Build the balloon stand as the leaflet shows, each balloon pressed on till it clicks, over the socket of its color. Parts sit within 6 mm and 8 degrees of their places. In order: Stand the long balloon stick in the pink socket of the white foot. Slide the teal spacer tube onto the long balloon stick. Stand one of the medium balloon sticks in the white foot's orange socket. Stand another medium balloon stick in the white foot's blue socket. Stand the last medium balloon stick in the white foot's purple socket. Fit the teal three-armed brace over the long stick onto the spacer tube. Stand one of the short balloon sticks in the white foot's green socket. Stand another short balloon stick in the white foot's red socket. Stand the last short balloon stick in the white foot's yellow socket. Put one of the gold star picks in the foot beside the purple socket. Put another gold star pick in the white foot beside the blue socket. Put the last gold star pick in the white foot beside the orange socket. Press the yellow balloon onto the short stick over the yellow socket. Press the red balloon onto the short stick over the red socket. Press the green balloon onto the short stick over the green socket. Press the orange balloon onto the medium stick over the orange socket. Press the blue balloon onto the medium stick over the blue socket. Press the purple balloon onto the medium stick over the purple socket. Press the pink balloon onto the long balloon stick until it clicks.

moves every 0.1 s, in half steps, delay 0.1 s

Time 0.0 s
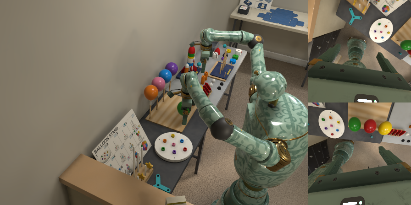C539 R585755658500600500513500599110e657708657 L547755540499600500513500599110e575714474

hold
R501492498e499508509 L503492499e506488502
R503478499e501494510 L503478499e515466502
R504464500e503466499 L503462499e518450505
R503456499e503454495 L503456499e516448505
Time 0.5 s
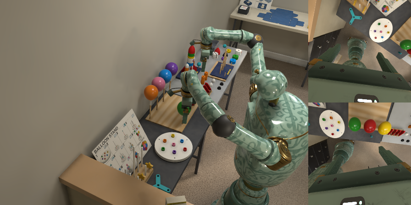C539 R585752658500600500513500599110e657708658 L547751540500600500513500599110e577710474

R501460498e500456496 L501462498e510456504
R498476499e499468497 L498476499e503472502
R497492501
hold
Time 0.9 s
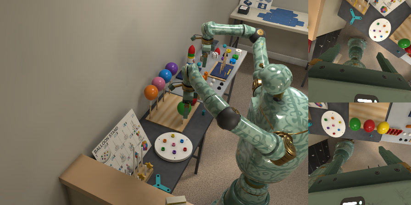C539 R585745658500600500513500599110e657699657 L548744539500600500513500599110e579701475

hold
hold
L501498498
B501498499
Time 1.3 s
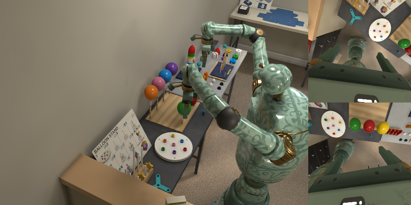C539 R585745658500600500513500599110e657699657 L548744539500600500513500599110e579701475

B504491494
B509479487
B514467479
B518457473
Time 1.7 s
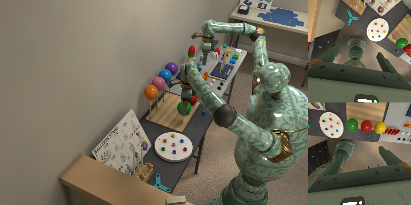C539 R587744665500600501516499599110e658699662 L546744548500600501516499599110e577701482

R499504509 B520449469
B521446467
B521447467
B520451470
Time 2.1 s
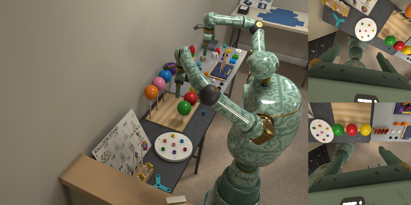C539 R594745698500600500525500597110e665699684 L542744585500600500526500597110e567701512

B517457474
B513468480
B508480487
hold
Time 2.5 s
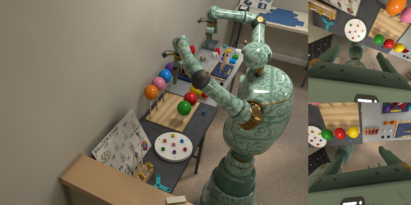C539 R602745721500600499532501595110e672699704 L542744612500600500533500595110e561701540

hold
hold
hold
hold
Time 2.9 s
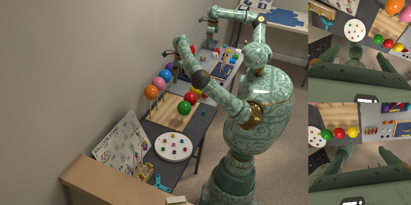C539 R603744720500600500533500595110e673699705 L542744611500600501533500594110e561701543

hold
hold
hold
hold
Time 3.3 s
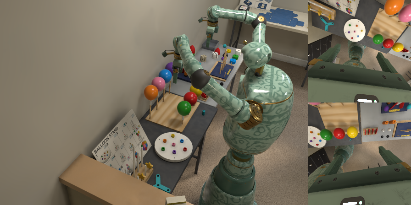C539 R603745721500600500533500595110e673699705 L542744612500600500533500594110e561701543

hold
R502526497501500503500 L487510483500498500500
R504554490501500506500 L474522460500496500500
R504582483503502507500 L459532438500492500500
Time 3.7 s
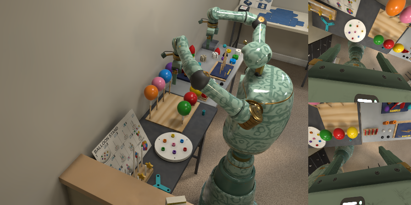C539 R603749720499600500533500595110e674700706 L540746610500600500532500595110e560701541

R505604482502502508495e527576536 L447540423500490500489
R505614482502502511500e527594539 L441546417500490500500
R506616480504502512485e526604533 L440548415498490499480
R507616478504502512500e524608525 L439548414498490499500
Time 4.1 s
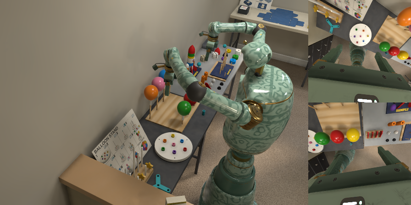C539 R604772717492600503535500594092e680716714 L528755593500600501525499597084e555707527

R506616475502502511485e523580512 L440548412500490500480
R506616473504502512500 L440548412499490502500
R508614472504502512484 L440550412499488502479
R512614470504502512500 L439550414500488500500
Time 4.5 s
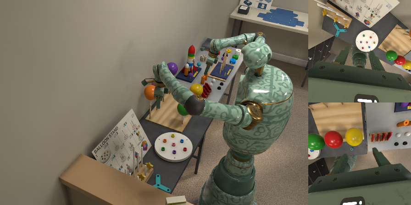C539 R605799712483598506536500593061e685733717 L514766574500600500517500599044e552716513

R514612471505504515484 L440550415498490499490
R515610469506504516500 L441552417497490501500
R516608463508504517500 L441554417499488502500
R517604459507506519500 L442556416499488502500
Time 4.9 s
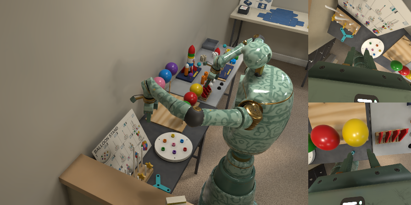C539 R608825705473596511538500592043e685738718 L501778555501600500509500600028e552725505

R517598454508506521500 L443558419499488502500
R517594451509506523500 L447558426500490500500
R516590449511506524500 L454558435500490500500
R511582450513506525500 L465548451499492502500
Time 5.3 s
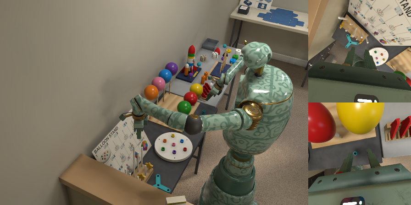C539 R611847694458589519542501591043e683754718 L488791537501600500500500600028e551734502

R507572452513506525500 L477534469499494502500
R504556464512506522500 L489516488
R502538475508504517500 L497504498
R500518488505502508500
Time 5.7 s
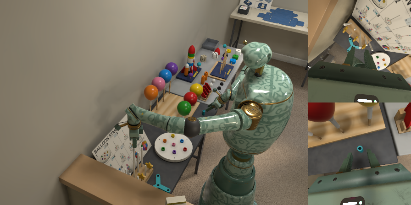C539 R613862684445579528546500589043e686776711 L484798531501600500496500600028e550739503

hold
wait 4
L502498501
hold
hold
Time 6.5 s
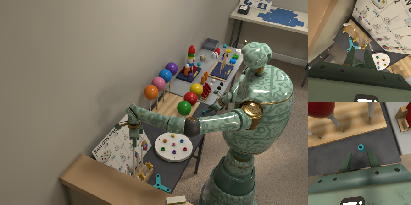C539 R613863683444577529546500589043e686780709 L484798531501600500496500600028e550739503

L498518499502500501500
L496536500
L497546498
L498546499
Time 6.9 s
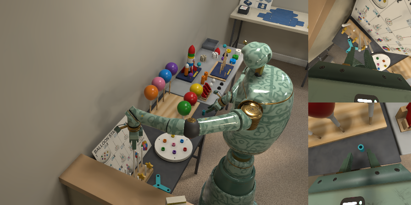C539 R613863683444577529546500589043e686780709 L483803531500600501496499600028e550741503

L500540500
L501528498
L501514498
L502502501502500501472
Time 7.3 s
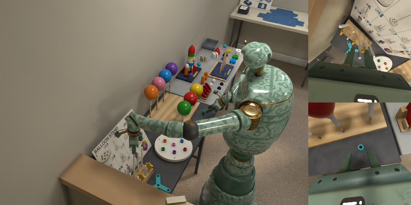C539 R613863683444577529546500589043e686780709 L483811531500600500496500600028e549746504

L502498501
hold
hold
L500496500
L500476500
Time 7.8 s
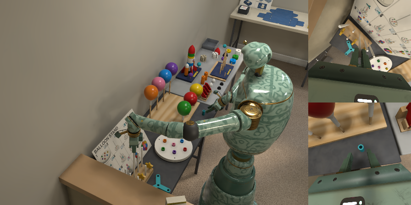C539 R613863683444577529546500589043e686780709 L483811531500600501496499600009e550746504

L500452500
L500434500e501464498
L502428501e504460498
L507418500e507458493
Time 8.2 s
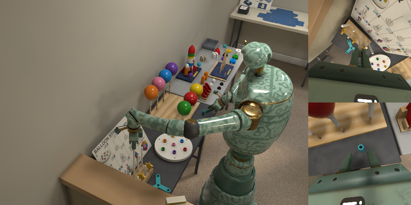C539 R613863683444577529546500589043e686780709 L483802531500600501496499600009e550741503

L513410501
L523420505
L532440509
L541458517
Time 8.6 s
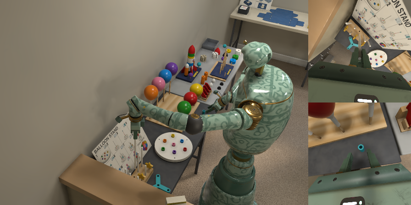C539 R613863683444577529546500589043e686779709 L486784532500600501496499600009e552732500

L553474529
L568488546
L581500563
L585512578
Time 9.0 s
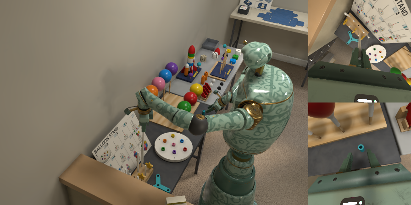C539 R613863683444577529546500589043e686779709 L496777537499600501496499600009e555728494

L586522585
L582526590
L578530594
L574532597
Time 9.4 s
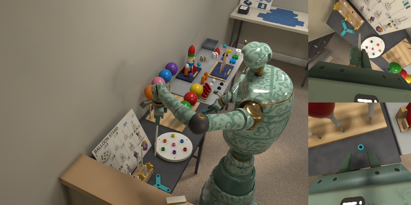C539 R613863683444577529546500589043e686779709 L516781556499600500496500600009e555726495

L571536597
L568540598
L566540597
L561540594
